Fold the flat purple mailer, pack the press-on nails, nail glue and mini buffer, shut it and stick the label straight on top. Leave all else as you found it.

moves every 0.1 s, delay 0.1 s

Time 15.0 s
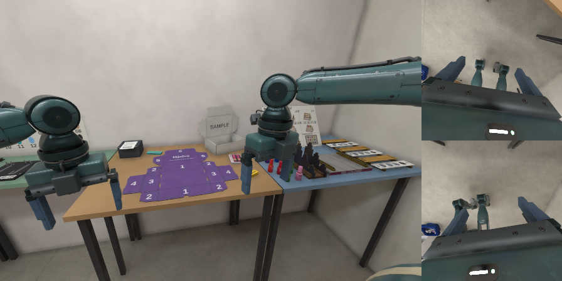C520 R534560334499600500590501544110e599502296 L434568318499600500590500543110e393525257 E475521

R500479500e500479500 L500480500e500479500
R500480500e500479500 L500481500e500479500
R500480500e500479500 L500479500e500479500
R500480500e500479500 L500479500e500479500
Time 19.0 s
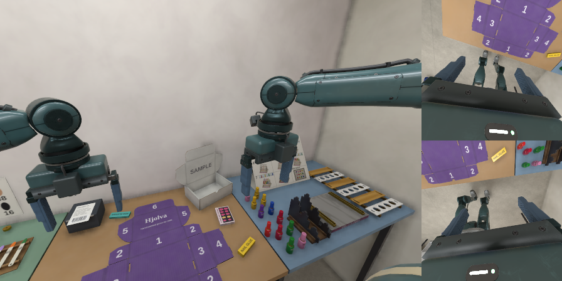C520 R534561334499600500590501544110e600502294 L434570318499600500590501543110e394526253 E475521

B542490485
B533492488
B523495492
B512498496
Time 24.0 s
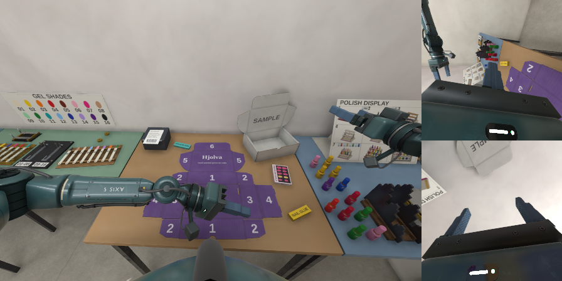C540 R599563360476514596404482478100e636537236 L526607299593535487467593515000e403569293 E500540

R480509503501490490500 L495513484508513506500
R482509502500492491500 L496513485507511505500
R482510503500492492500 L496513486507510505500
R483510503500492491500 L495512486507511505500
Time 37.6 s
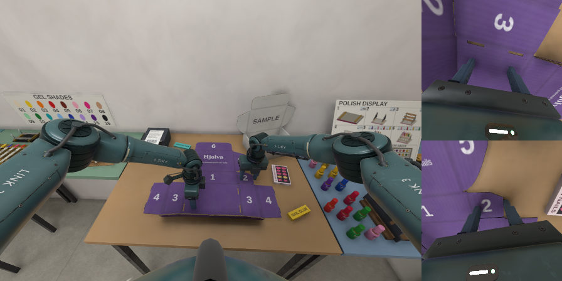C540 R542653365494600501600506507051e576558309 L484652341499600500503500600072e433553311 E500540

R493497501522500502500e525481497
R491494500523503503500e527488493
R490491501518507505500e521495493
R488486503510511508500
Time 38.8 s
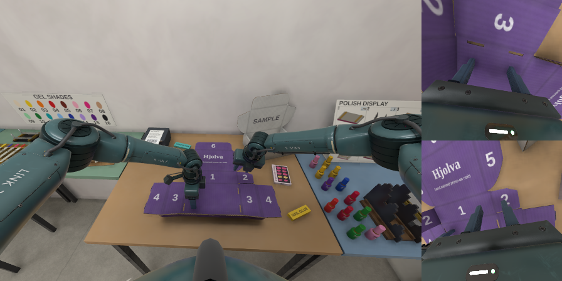C540 R533639367491596527599512493041e585548308 L484652341500600500502500600072e433553311 E500540

hold
R501502502500500499497
hold
R500502502500500500497
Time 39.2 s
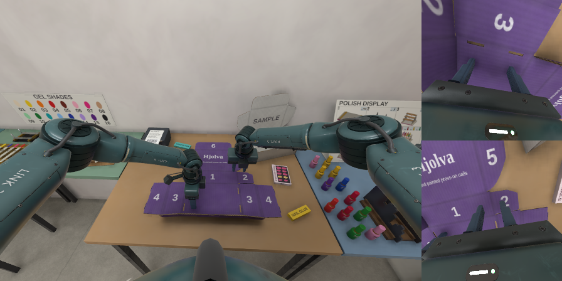C540 R532641368500598517600500497035e575550311 L484652341500600500502500600072e433553311 E500540

hold
R500502502499500500497
hold
R500502502500500500497
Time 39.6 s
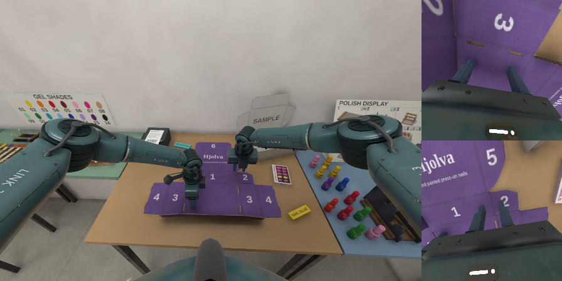C540 R532641368500598517600500497029e575550311 L484652341500600500502500600072e433553311 E500540

hold
R500502502500500500497
hold
R500502502499500500497
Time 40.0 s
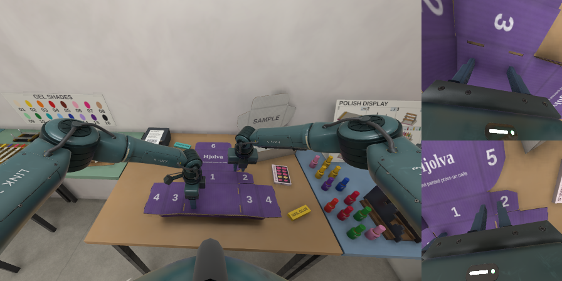C540 R532641368501598518600500497023e575550311 L484652341500600500502500600072e433553311 E500540

hold
R500502501500500500497
hold
R500502502500500500497
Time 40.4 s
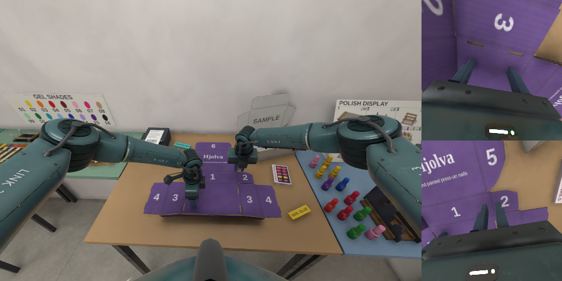C540 R532641368500598517600500497017e575550311 L484652341500600500502500600072e433553311 E500540

hold
R500502502499500500497
hold
R500502502500500500497
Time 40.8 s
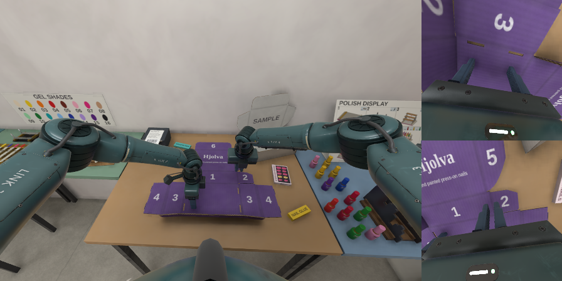C540 R532641368500598518600500497011e575550311 L484652341500600500502500600072e433553311 E500540

hold
R500502502500500500497
hold
hold
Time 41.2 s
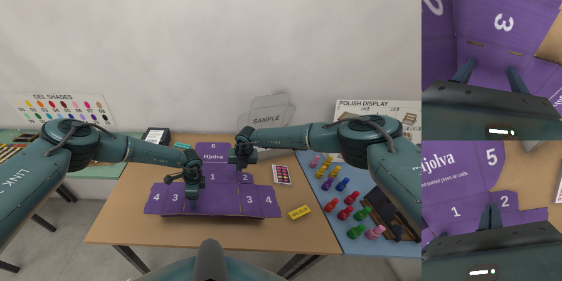C540 R532641368500598518600500497000e576550311 L484652341500600500502500600072e433553311 E500540

R500502501
R500499497501500500500
R500496492503500500500
R500493485505500500500
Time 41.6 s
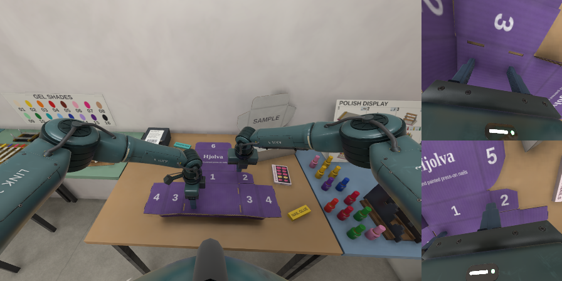C540 R532640367501598519600500497000e576550311 L484652341500600500502500600072e433553311 E500540

R500493479506500500500
R499497475507500500500
R499502473507500500500
R498507473507500500500e514502495
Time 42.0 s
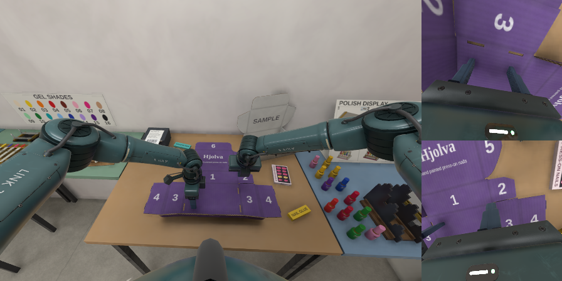C540 R531638357501596529600500497000e583543309 L484652341500600500502500600072e433553311 E500540

R498511474507500500500e514513494
R499515477507500500500
R500517482507500500500 L500513499500501500508
R500520487 L501499498
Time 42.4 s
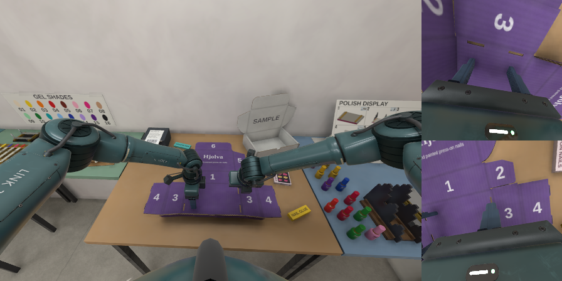C540 R531641347501592539600500497000e588546307 L484652341500600500502500600072e433553311 E500540

R499518492 L501482497499501499533
R500515495 L499461498500500499500
R500512496501500500500 L495450496501499500500
R500507499 L489456488503495500500
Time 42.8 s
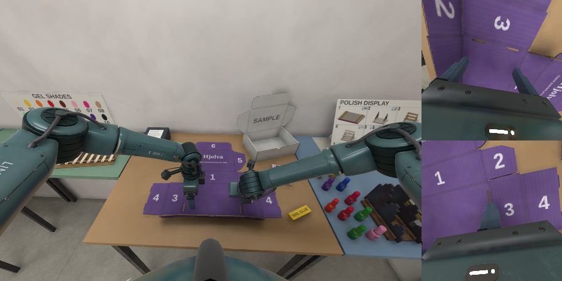C540 R531648342501591541600500497000e588551305 L484644339500600500503500600098e430547310 E500540

L483468478505490500500e473464492
L480485466506490500500
L483500460507493501500e477492492
L489514471513496502500e486515496
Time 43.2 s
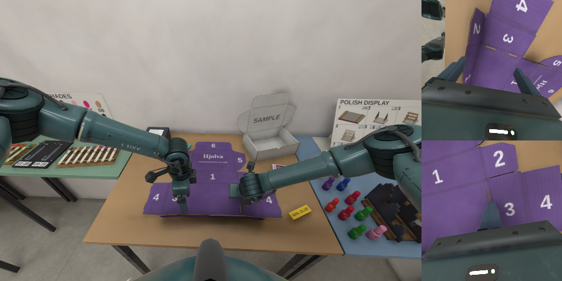C540 R531649342501591542600500497000e588553305 L478629331500600507492493599105e420533307 E500540

L495519488519496502500e493528499
L500514497515497501500e498522501
Le501510500
hold
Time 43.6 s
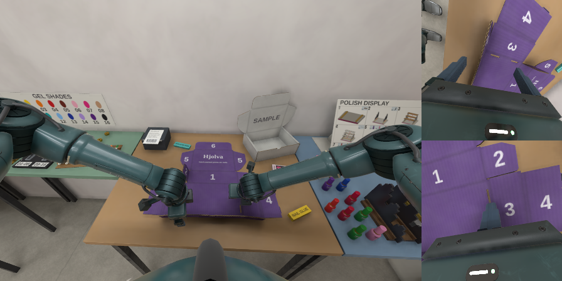C540 R531649342501591542600500497000e588553305 L475635323497596528487472595105e415540306 E500540

hold
hold
hold
R500501499500500500520 L504489510495503500497
R500499500500500500540 L509481520490506500500
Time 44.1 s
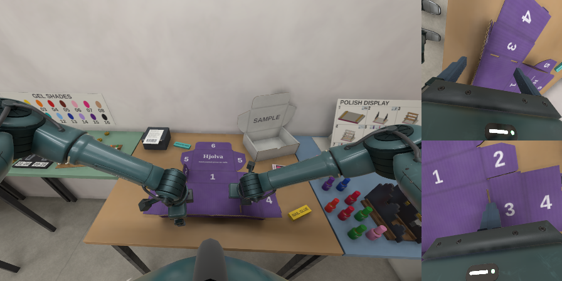C540 R531649342501591542600500497000e588553305 L475635323496596527487473595104e416540306 E500540

R501487501499500500540 L515490532485508500497
R502474503498500500540 L519508537482510499500
R506475509495499500534 L519519535483509498497
R514492521488497501500 L512529519490506499500
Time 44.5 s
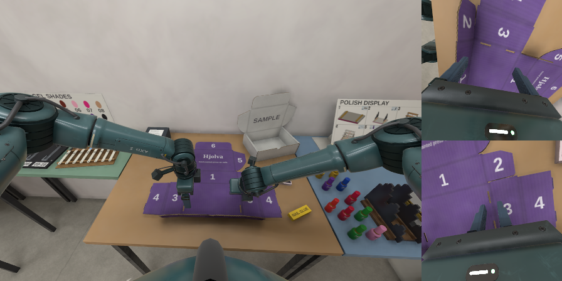C540 R532642343501591540600500498029e590549305 L482633337499600505499495600096e421539308 E500540

R521506533482495502500 L506536506497502500497
R524510538481494503500 L502535500
R521510535482494503500 L501527500501500499497
R519510531483494503500 L500520500
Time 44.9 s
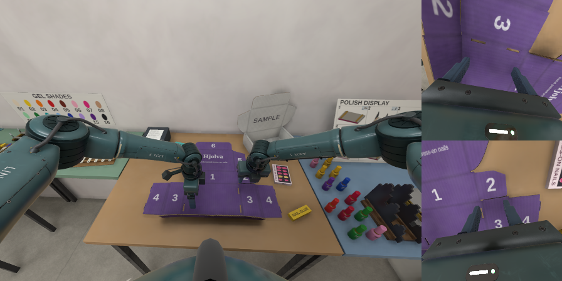C540 R539643354497598521600503503050e589546306 L484645340499600499502501600093e429550309 E500540

R515512523487496502500 L500519500500500500497
R510515515492497502500 L500520500
R505518507 L500516499500500500497
R502520504499499500500
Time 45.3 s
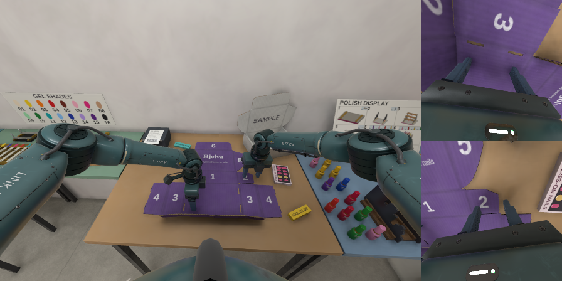C540 R545649365492600500599508508050e582556308 L484651341500600500502500600086e431555310 E500540

R500515503
hold
L500517499
hold
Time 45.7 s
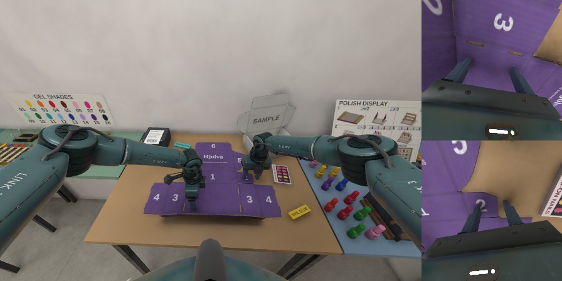C539 R545652365493600500599507509050e579560308 L484651342500600500502500600086e431555310 E500540

hold
hold
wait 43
R492506503
R485504503
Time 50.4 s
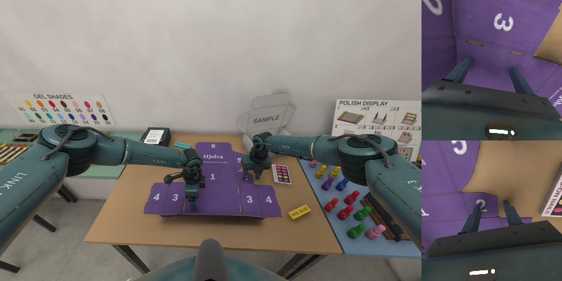C540 R545652365493600500599507508050e579560309 L484651342500600500502500600086e431555310 E500540

R483504503
R489503502
R493502502503499502500
R493501502507499502500
